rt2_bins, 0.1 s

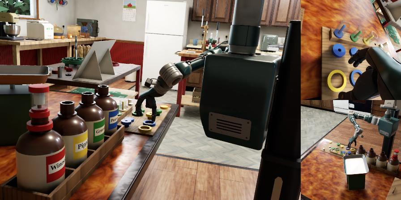R 451 -212 835, 0 0 -100, 96 -26 0, 68, tips 15 5 124, 23 88 125, 6 88 125, -10 40 66, -21 39 60. Base. Camera -111 764 1202, 47 -84 -25, -86 -50 7

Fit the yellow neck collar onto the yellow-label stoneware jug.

0 128 129 121 128 128 128 77 129 129 128 128 127 128 128 127 127 128 128 128 128 128 128 128 128 128
